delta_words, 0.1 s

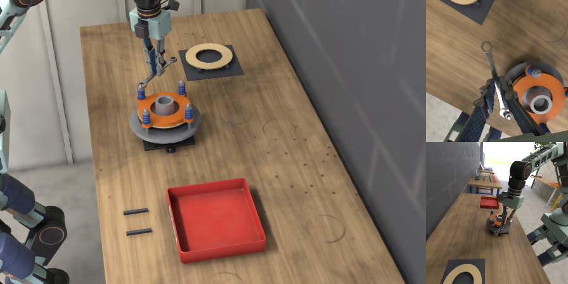R -166 1088 1681, 4 100 8, 83 1 -55, 13. Base. Camera 1231, 0 63 78, 100 1 0

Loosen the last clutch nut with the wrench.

R left 2 down 1 near 5 tipaway 0 close 13 B500500500
